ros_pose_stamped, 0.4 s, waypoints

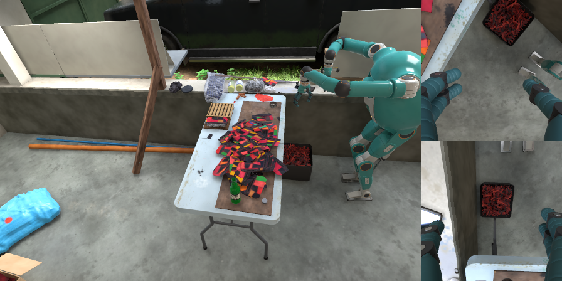R 363 -248 166, 0 0 -100, 0 100 0, 126, tips 0 -75 146, 12 74 147, -12 74 147. L 551 1 175, 0 0 -100, -88 -48 0, 84, tips 0 52 146, 12 -49 146, -12 -49 146. Base. Camera 844 1675 1312, 18 -73 -66, -98 -14 -11
right_pose: {position: {x: 0.3631, y: -0.2475, z: 0.1663}, orientation: {x: 0.000, y: 1.000, z: -0.001, w: 0.001}}
right_gripper: {position: 0.1261}
right_thumb: {thumb_x: 0.0000, thumb_y: -0.0749, thumb_z: 0.1456}
right_index: {index_x: 0.0115, index_y: 0.0736, index_z: 0.1467}
right_middle: {middle_x: -0.0115, middle_y: 0.0736, middle_z: 0.1467}
left_pose: {position: {x: 0.5510, y: 0.0011, z: 0.1750}, orientation: {x: -0.860, y: 0.511, z: 0.001, w: 0.001}}
left_gripper: {position: 0.0837}
left_thumb: {thumb_x: 0.0000, thumb_y: 0.0521, thumb_z: 0.1462}
left_index: {index_x: 0.0115, index_y: -0.0488, index_z: 0.1464}
left_middle: {middle_x: -0.0115, middle_y: -0.0488, middle_z: 0.1464}
base: {forward: 0.0000, left: 0.0000, turn_left: 0.000}

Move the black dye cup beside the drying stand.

right_pose: {position: {x: 0.3631, y: -0.2475, z: 0.1662}, orientation: {x: 0.000, y: 1.000, z: 0.000, w: 0.001}}
left_pose: {position: {x: 0.5588, y: -0.0171, z: 0.1641}, orientation: {x: -0.795, y: 0.606, z: 0.000, w: 0.002}}
left_gripper: {position: 0.0719}
left_thumb: {thumb_x: 0.0000, thumb_y: 0.0488, thumb_z: 0.1451}
left_index: {index_x: 0.0115, index_y: -0.0475, index_z: 0.1467}
left_middle: {middle_x: -0.0115, middle_y: -0.0475, middle_z: 0.1467}
